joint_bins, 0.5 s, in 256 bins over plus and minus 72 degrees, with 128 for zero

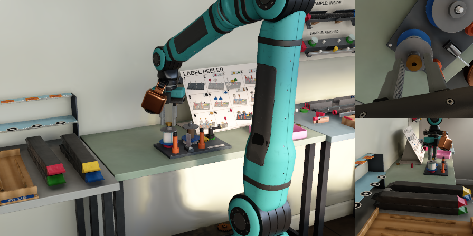R joints -25 -9 127 0 62 -133, 480 193 100, 0 0 -100, -37 -93 0, 29. Camera -1042 405 568, 95 -15 -28, -16 -99 -1

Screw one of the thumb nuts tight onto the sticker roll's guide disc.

128 128 128 128 128 86 68
